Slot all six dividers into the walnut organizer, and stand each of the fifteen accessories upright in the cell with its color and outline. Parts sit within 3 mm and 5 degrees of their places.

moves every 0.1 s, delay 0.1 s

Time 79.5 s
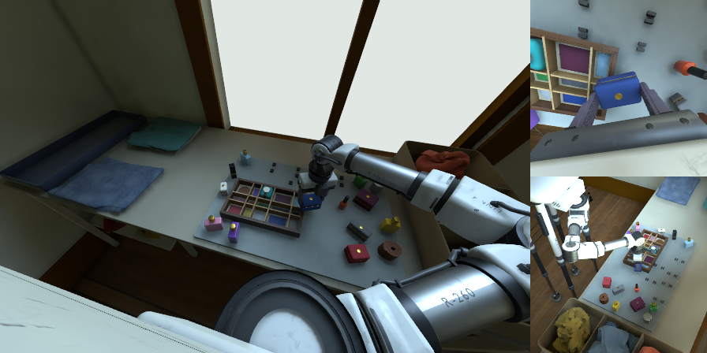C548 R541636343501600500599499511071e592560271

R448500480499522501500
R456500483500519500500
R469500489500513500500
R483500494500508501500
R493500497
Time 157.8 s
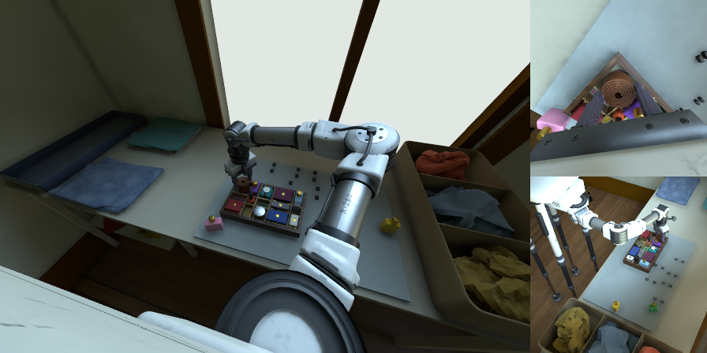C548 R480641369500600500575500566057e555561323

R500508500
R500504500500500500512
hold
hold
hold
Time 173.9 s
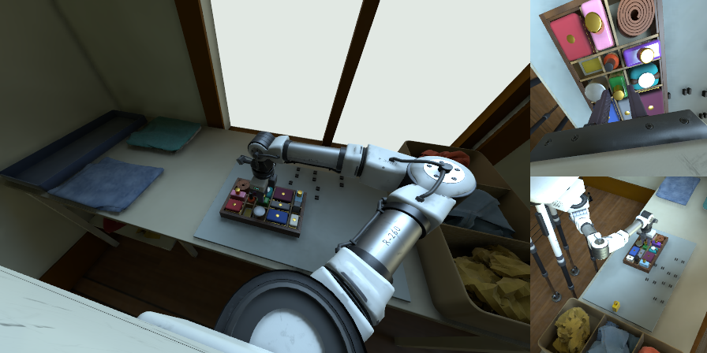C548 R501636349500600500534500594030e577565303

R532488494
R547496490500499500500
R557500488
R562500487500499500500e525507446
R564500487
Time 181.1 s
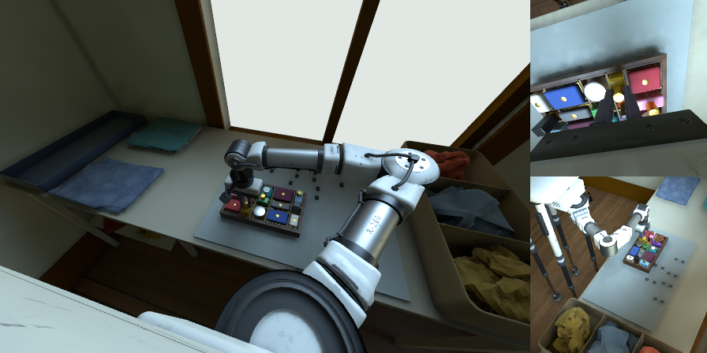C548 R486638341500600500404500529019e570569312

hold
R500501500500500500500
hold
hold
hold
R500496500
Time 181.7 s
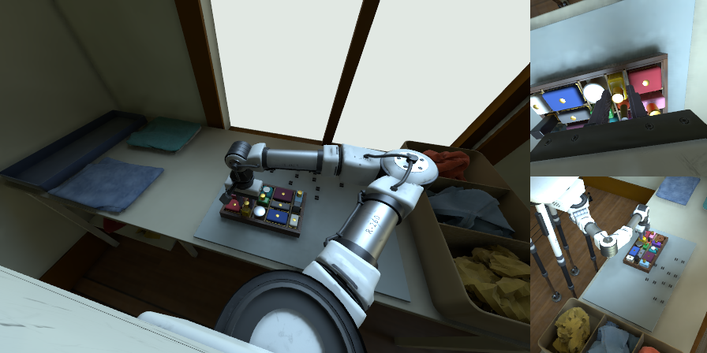C548 R486639341500600500405500530030e570569312

R500491500
R500482500
R501472501
R506465503
R512462506500500500540
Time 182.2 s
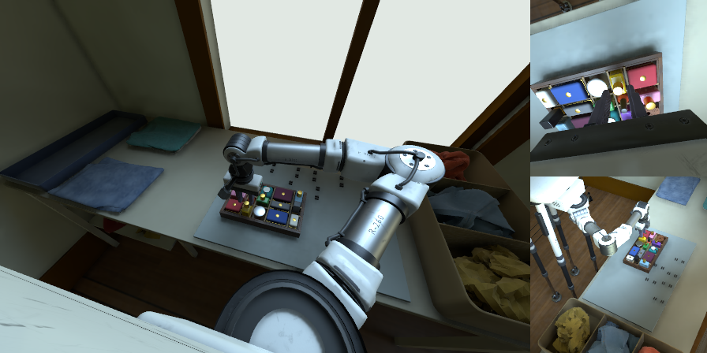C548 R486631342500600501405500530030e570565311

R516461509500500500540
R518462510500500500540
R517466508499500500540
R514472507499500500529
R509481505
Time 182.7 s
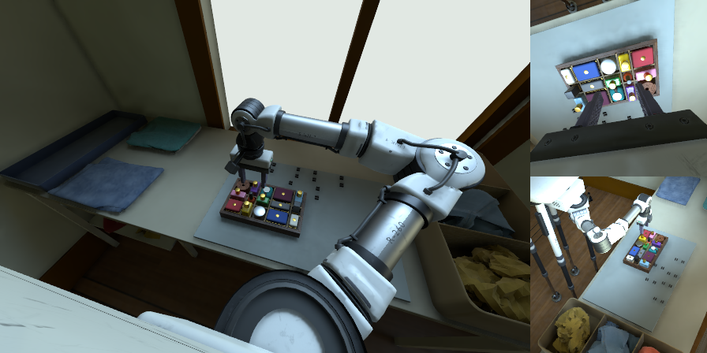C548 R494611346500600500405500530066e574557304

R505490503
R502496502
hold
hold
hold
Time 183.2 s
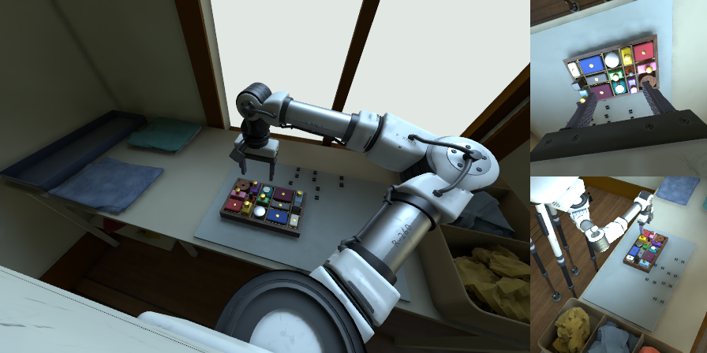C548 R497605347500600500405500530080e575555302

hold
hold
hold
hold
hold
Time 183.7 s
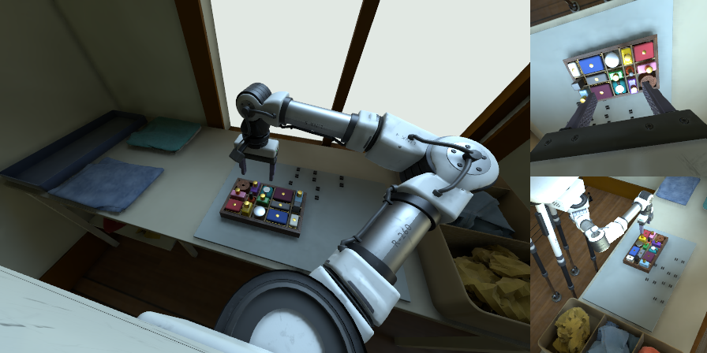C548 R496605347500600500405500530080e575555302

hold
hold
hold
hold
hold
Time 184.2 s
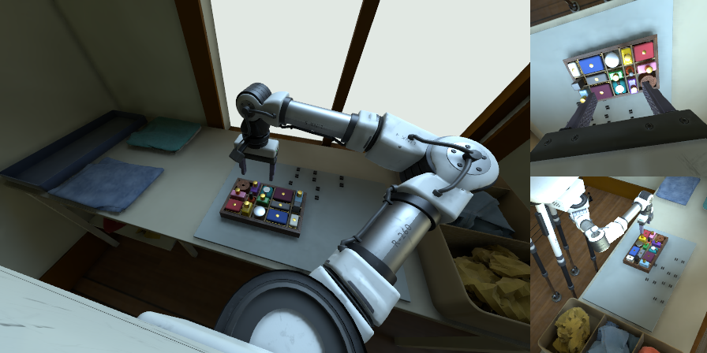C548 R496605347500600500405500530080e575555302

done
